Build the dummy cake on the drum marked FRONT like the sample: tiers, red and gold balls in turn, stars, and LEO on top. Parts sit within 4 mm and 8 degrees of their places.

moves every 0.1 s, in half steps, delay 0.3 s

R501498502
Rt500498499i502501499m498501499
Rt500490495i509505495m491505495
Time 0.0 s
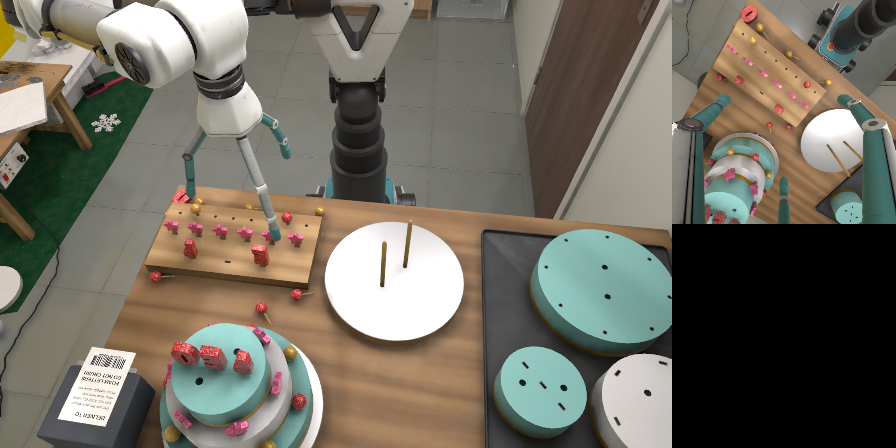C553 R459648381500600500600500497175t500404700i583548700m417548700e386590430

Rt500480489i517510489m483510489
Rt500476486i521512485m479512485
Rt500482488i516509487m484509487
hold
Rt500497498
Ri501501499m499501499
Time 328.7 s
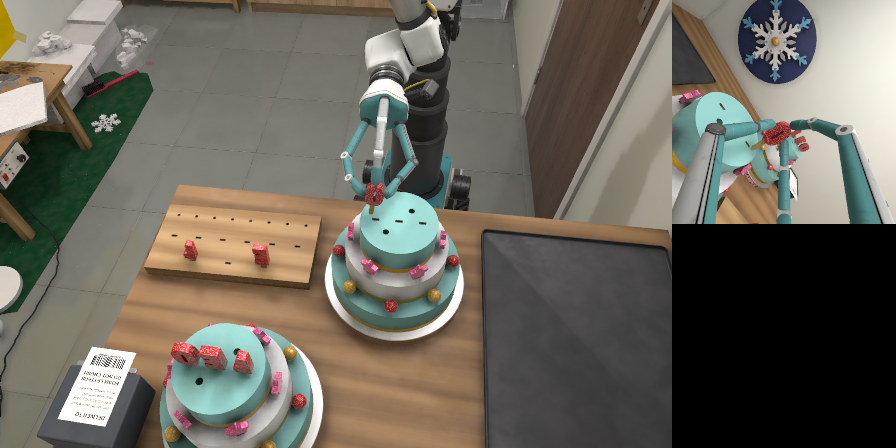C553 R507641375487509401416447506026t500479699i514508698m482511699e493548456

Rt500504499i499499500m503496499
Rt500503499i501501500
Rm503495499
Rt500504499i498499499m505495498
Rt500503499i499499500m504496499
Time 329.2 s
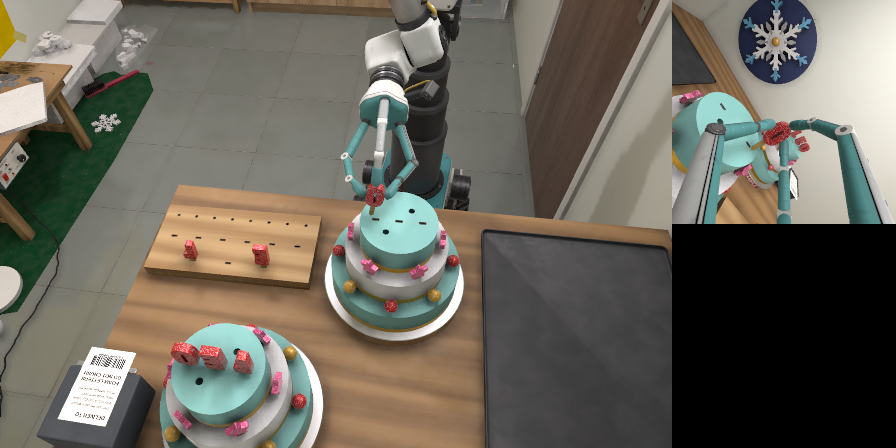C553 R508642375487509401416447506026t500478699i514508698m482510699e493548456

hold
Ri501501501m503496499
Ri499500500
R504496502498500500500
R506492502496500498500
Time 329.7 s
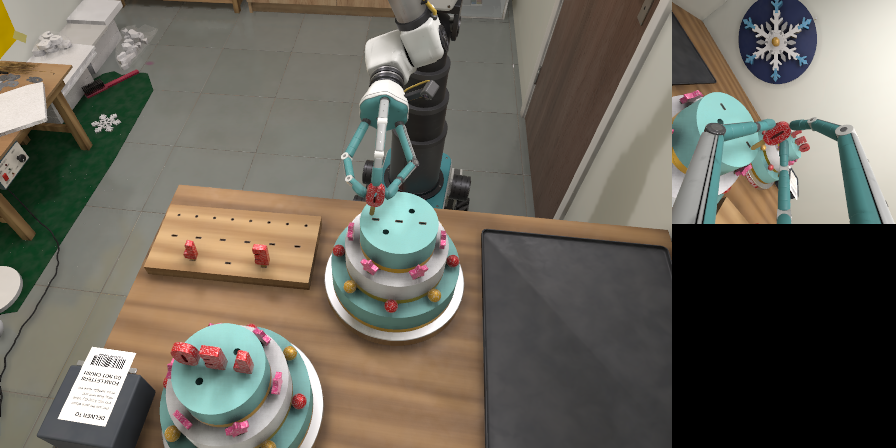C553 R508642375487509401415447506026t500478699i514508698m482511699e493548456

R510492504496502496500
R512494504496502496500
R514496506496502496500
R514498508
R510500506496500496500
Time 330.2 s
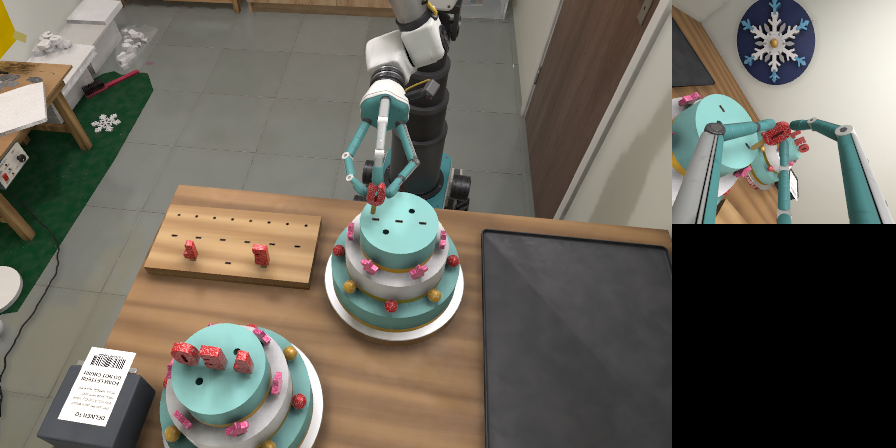C553 R508641375487508401415448507027t500478699i514508698m482511699e494548456

R506502502496500496500
R502502498
R498502496
R498502496498500500500
R498502496
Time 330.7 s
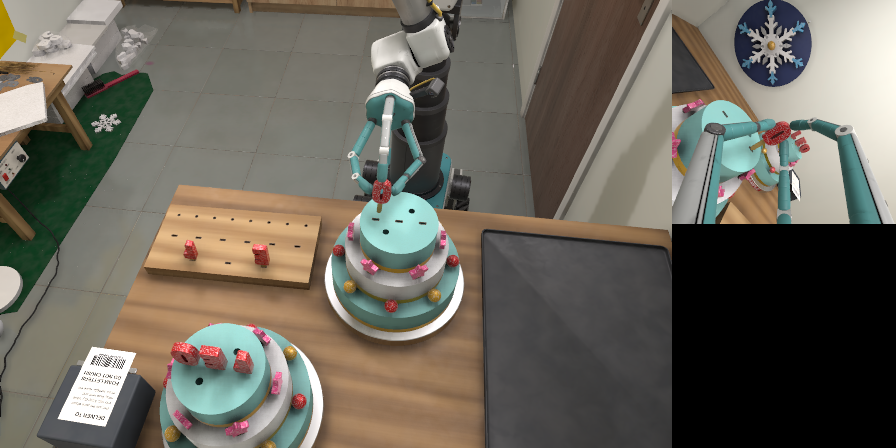C553 R510641376487506401414451509027t500478699i514508698m482511699e494550455

R500502496
R500502496
R500502496
R500502496
hold
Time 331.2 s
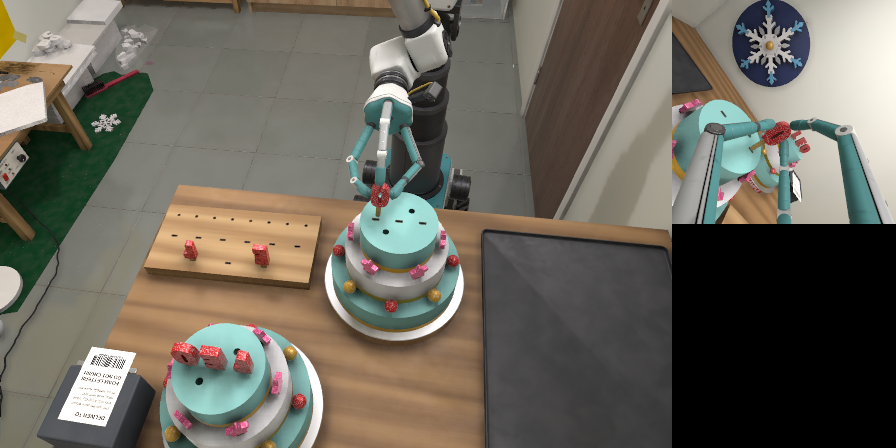C553 R509642375487505401413451509027t500478699i514509698m482511699e494552454

R500500498
R500502502
R502502504498500498500
R502504506
R504506506496500498500
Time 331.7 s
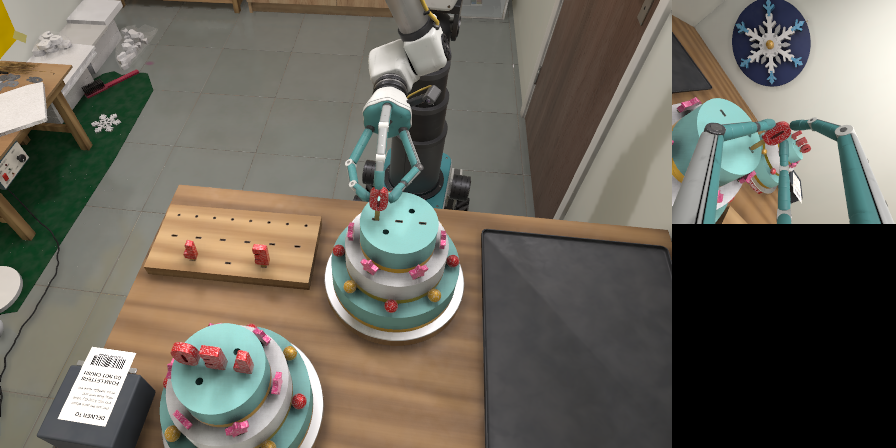C553 R509642374487505401413451509027t500478699i514509698m482511699e493552454

R502508506496500498500
R502510506496500496500e506518492
R502510506496502496500e508516492
R502510506496502496500e512516492
R502510504
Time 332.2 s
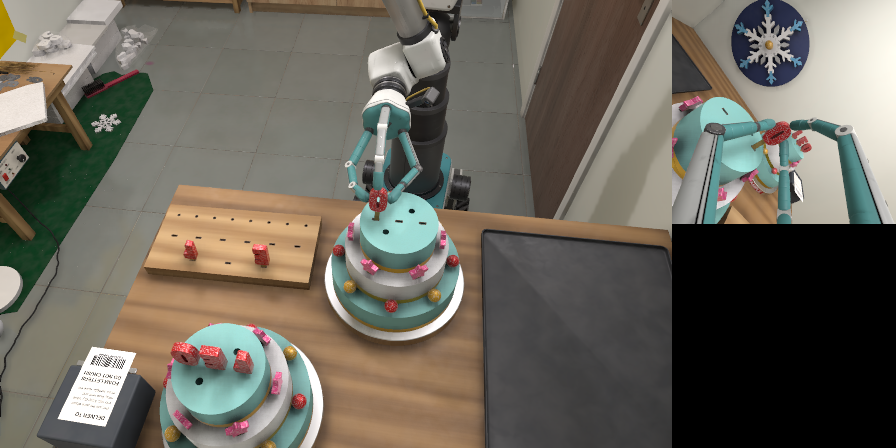C553 R508644375487503401413452510027t500478699i514509698m482511699e493555453

R502510502
R504510502
R504508502
hold
R504502502
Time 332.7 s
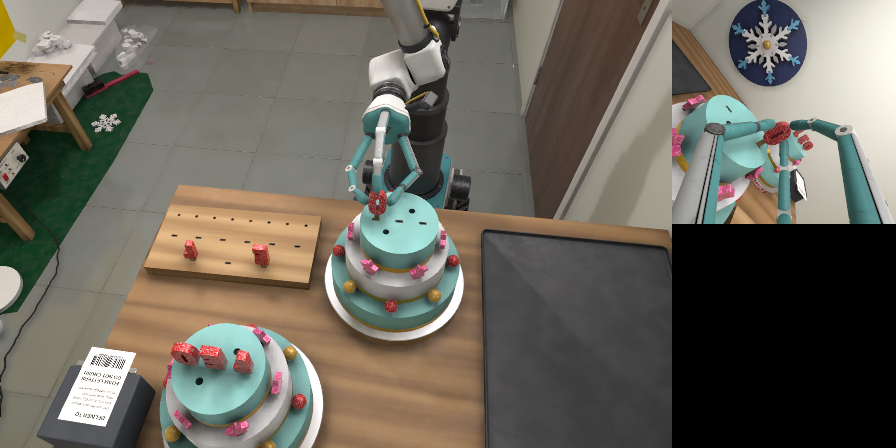C553 R508646375486501401412455512027t500478699i514508698m482511699e495558451

hold
hold
hold
R502498502500500498500t500504499i499499499m504494498
Rm504495498
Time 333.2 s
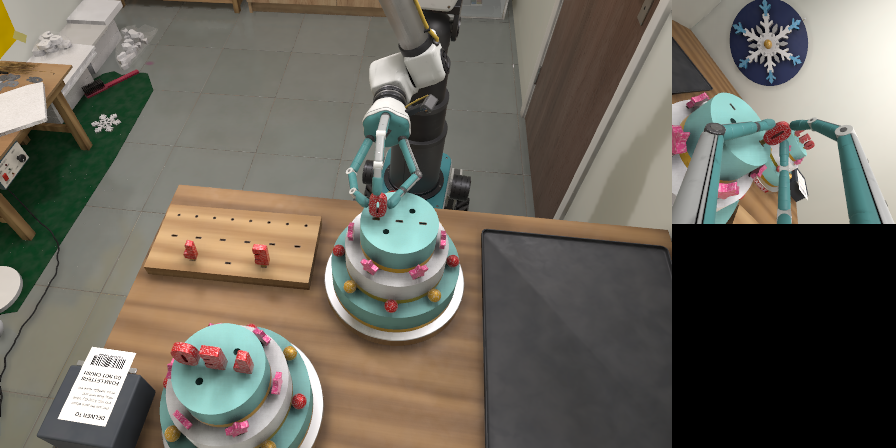C553 R508648375486501401412455512027t500478699i514508698m482511699e496559451

Rt500501500i499500500m501498500
Rt500499500i500500501m499500500
Ri501501500m498501500
Rt500498500i502501500m498501500
Rt500498500i503502500m498501500
Rt500495500i506504500m495503500
